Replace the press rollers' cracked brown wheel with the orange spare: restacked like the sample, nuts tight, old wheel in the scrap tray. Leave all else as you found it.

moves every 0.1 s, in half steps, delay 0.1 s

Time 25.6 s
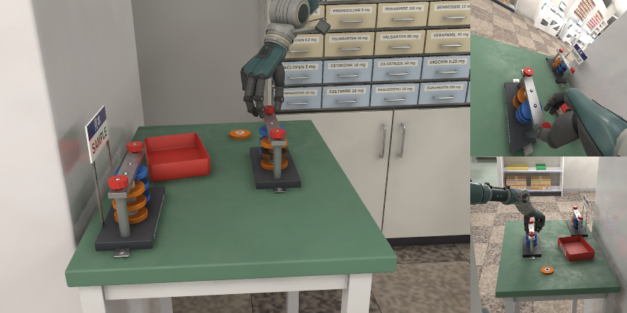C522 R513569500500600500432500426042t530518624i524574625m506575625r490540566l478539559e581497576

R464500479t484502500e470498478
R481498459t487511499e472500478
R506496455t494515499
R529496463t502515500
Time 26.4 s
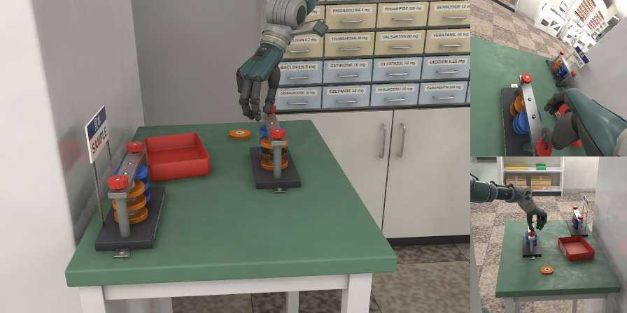C522 R514569494499600500433500426031t515529623i524574625m506575625r490540566l478539559e580496575

R491504537t500492501
R472502528t495492501
R460500507t493497500
R459500485t493502500
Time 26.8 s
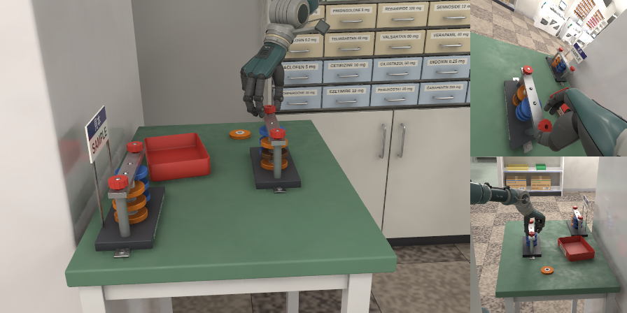C522 R511570502500600500432500426046t516513625i524574625m506575625r490540566l478539559e581496576

R473498466t497506500
R494498456t501507500
R517498460e487496491
R534500473t504502500e500500500
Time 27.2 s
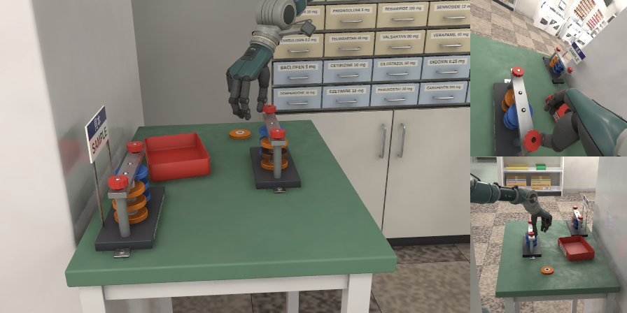C522 R507569495500600500433500426038t511521624i524574625m506575625r490540566l478539559e576496572

R540498495t504499500e515502511
R539500515t503497500e526498520
R525500530t501495500
R511500537t499495500
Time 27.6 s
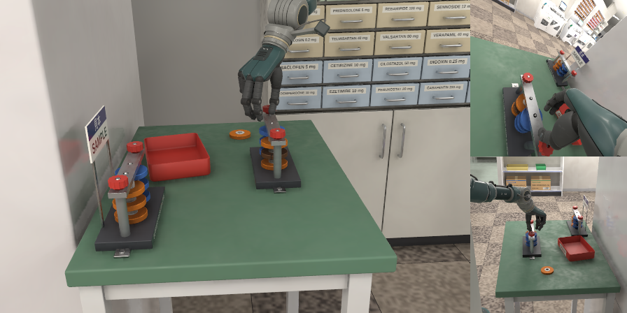C522 R515569495500600500433500426036t518523624i524574625m506575625r490540566l478539559e581496576

R503498534t497496500
R502494526t496499500
R503494512
R504496502t499501500
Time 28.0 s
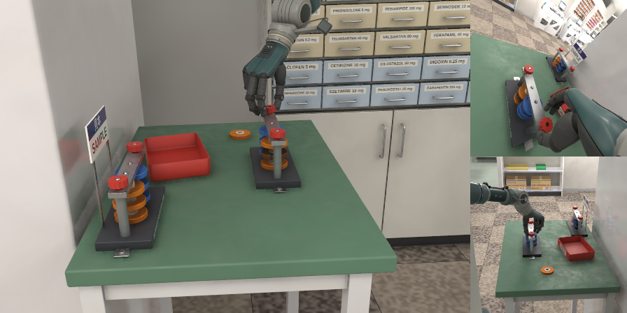C522 R516569503500600500432500426041t515518624i524574625m506575625r490540566l478539559e584495579

hold
hold
R502502498t500502500i500497500m500497500
Rt500505500i500495500m500495500
Ri500495500m500495500
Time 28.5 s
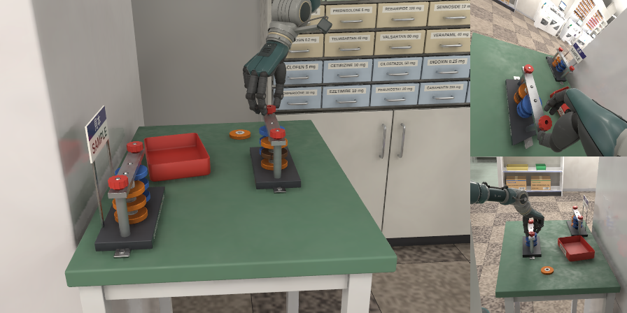C522 R516569503500600500433500426038t515520624i524572625m506573625r490540566l478539559e584495579

R502500498t500504500i500495500m500495500
Rt500504500i500495500m500495500
Rt500504500i500495500m500495500
Rt500499500i500495500m500495500
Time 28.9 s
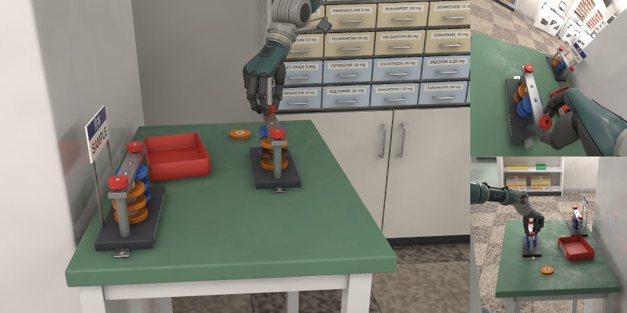C522 R516569503500600500433500426027t515524624i524566625m506566625r490540566l478539559e584495579

Ri500495500m500495500
Rt500502500i500499500m500499500
Rt501511498i500498499m500498498r500500499
R504496498t501518496i499495498m500495497r500500497l501500497
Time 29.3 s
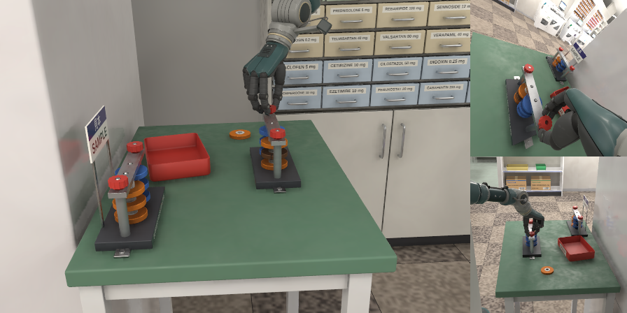C522 R516569503500600500433500426024t515523625i524562626m506563626r490540566l478539559e584495578

R502494498t502520494i499492497m500492496
R502494498t501518495i498491497m500491497r500500497
Rt501518495m500490496r500500497l501501497
Rt501515496i499492498m500491497
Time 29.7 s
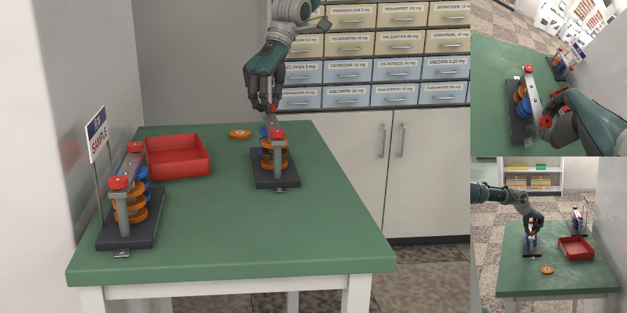C522 R516568503500600500433500426021t516527624i524562625m506564625r490540562l479539556e585494579

Rt500512497i499494498m500493497r500500497l500501498
Rt500513497m499493498r500501497l500500498
R502494498l500500498
R502486498r500501498l500501498
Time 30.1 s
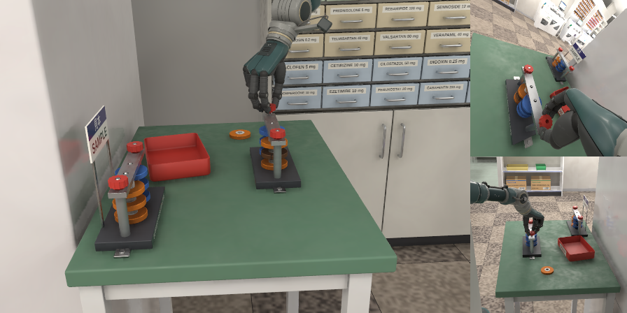C522 R516568503500600500433500426022t515526624i524562625m506564625r490540558l479540553e585494579

R500470500
R496460504
R485474517m500493497r499501499l500501499
R475504532
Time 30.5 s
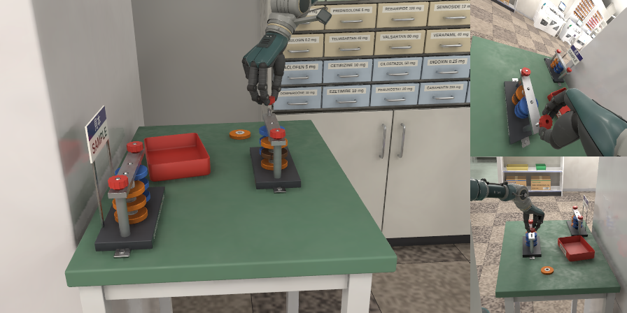C522 R515562504499600500433500426022t515526624i523562625m506564626r490541557l478541552e586492580

R467540543
R466566547r500502499
R466578547t501514496e489532487
R469580543500500500500t501516496i499493498m500492497e487538483
